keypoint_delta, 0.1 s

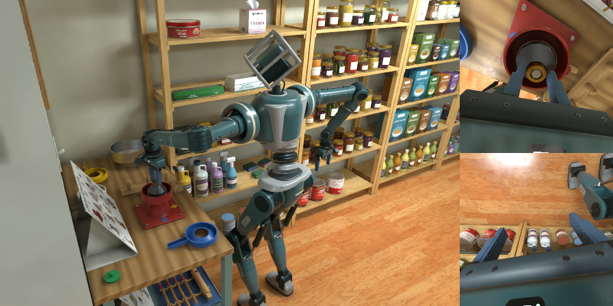R 560 995 1826, 0 100 -1, -72 0 -69, 110. L -323 795 1317, 0 100 0, -69 0 72, 40. Base. Camera 1751, 0 45 89, 100 0 0

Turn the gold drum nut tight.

R500500500 L500499500497501503503501497 B500500500
